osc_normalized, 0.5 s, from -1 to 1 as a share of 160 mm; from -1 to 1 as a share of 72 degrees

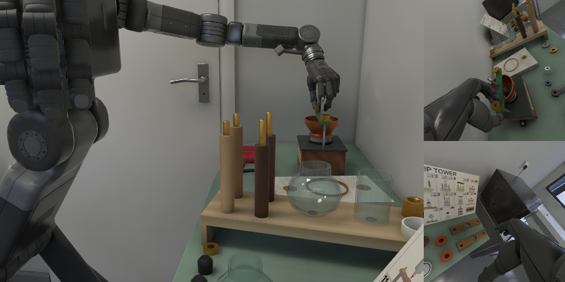R 288 -500 349, 0 0 -100, 50 -87 0, 96, tips 15 -12 123, 21 106 124, 4 106 125, -13 107 122, -28 104 102. L 587 343 185, 4 -3 -100, -35 94 -4, 30, tips 15 -24 124, 24 -70 125, 6 -69 125, -10 -41 66, -21 -39 60. Base. Camera 440 -759 377, -15 95 -26, 99 15 -3

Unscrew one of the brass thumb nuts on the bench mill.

[0.001, -0.004, -0.002, 0.000, 0.000, 0.000, -1.00, 0.000, 0.000, 0.000, 0.000, 0.000, 0.000, 0.000, 0.000, 0.000, 0.000, 0.000, 0.000, 0.000, 0.000, 0.000, -0.002, -0.010, 0.003, -0.007, 0.001, -0.079, 0.66, 0.000, -0.035, 0.006, 0.000, 0.056, 0.001, 0.000, 0.050, 0.000, 0.000, 0.000, 0.000, 0.000, 0.000, 0.000, 0.000, 0.000, 0.000]
